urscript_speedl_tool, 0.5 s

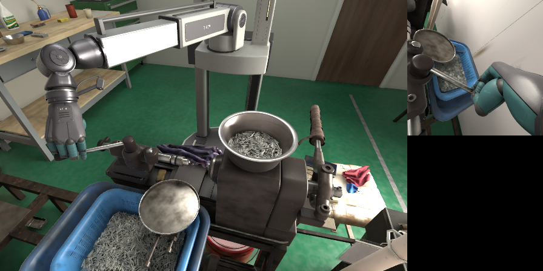R -315 392 377, -14 99 -7, 40 -1 -92, 0, tips 21 45 80, 18 50 120, 6 37 87, -9 31 78, -20 32 71. Camera 641, -1 66 75, 100 1 0

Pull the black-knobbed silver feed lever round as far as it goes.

speedl(in_tool([0.041, -0.166, -0.008, -0.09, 0.00, -0.67]), a=5)
rq_move(255)
set_thumb([0.000, 0.000, 0.000])
set_index([0.000, 0.000, 0.000])
set_middle([0.000, 0.000, 0.000])
set_ring([0.000, 0.000, 0.000])
set_little([0.000, 0.000, 0.000])
